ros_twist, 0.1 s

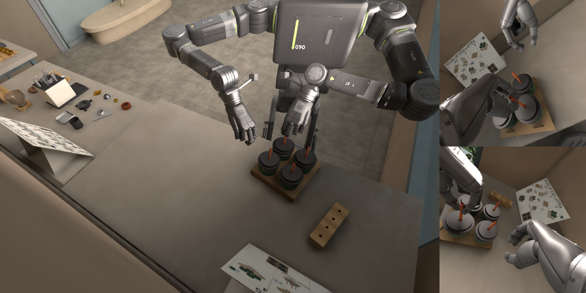R 431 -175 211, 0 0 -100, 70 71 1, 22, tips 15 28 125, 24 65 125, 6 66 125, -10 40 66, -21 39 60. L 342 -35 175, 4 -9 -100, -96 26 -6, 0, tips 15 -39 124, 24 -56 126, 6 -52 125, -10 -40 64, -21 -39 58. Base. Camera 967 -59 847, -58 -24 -78, -28 96 -9

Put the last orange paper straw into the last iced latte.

right_twist: {linear: {x: 0.000, y: 0.000, z: 0.000}, angular: {x: 0.00, y: 0.00, z: 0.00}}
right_gripper: {position: 0.022}
right_thumb: {thumb_x: 0.000, thumb_y: 0.000, thumb_z: 0.000}
right_index: {index_x: 0.000, index_y: 0.000, index_z: 0.000}
right_middle: {middle_x: 0.000, middle_y: 0.000, middle_z: 0.000}
right_ring: {ring_x: 0.000, ring_y: 0.000, ring_z: 0.000}
right_little: {little_x: 0.000, little_y: 0.000, little_z: 0.000}
left_twist: {linear: {x: -0.004, y: -0.001, z: -0.066}, angular: {x: 0.00, y: 0.00, z: 0.00}}
left_gripper: {position: 0.000}
left_thumb: {thumb_x: 0.000, thumb_y: 0.000, thumb_z: 0.000}
left_index: {index_x: 0.000, index_y: 0.000, index_z: 0.000}
left_middle: {middle_x: 0.000, middle_y: 0.000, middle_z: 0.000}
left_ring: {ring_x: 0.000, ring_y: 0.000, ring_z: 0.000}
left_little: {little_x: 0.000, little_y: 0.000, little_z: 0.000}
cmd_vel: {linear: {x: 0.000, y: 0.000}, angular: {z: 0.00}}
